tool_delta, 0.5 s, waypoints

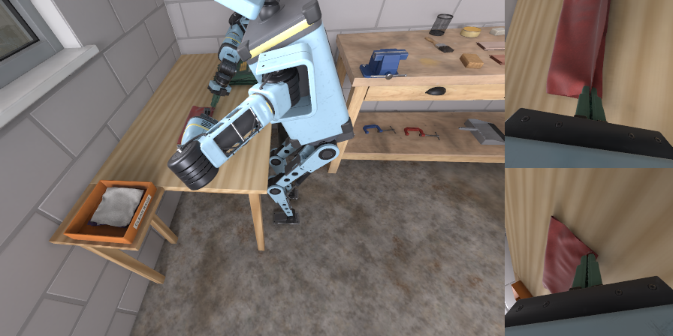R -265 653 1001, -51 84 -18, 68 52 52, 1. L -291 655 735, -38 76 52, 86 50 -10, 2. Base. Camera 1481, -6 77 63, 100 8 0

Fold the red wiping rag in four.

R500500500500500500513 L500500500501500500512 B500500500
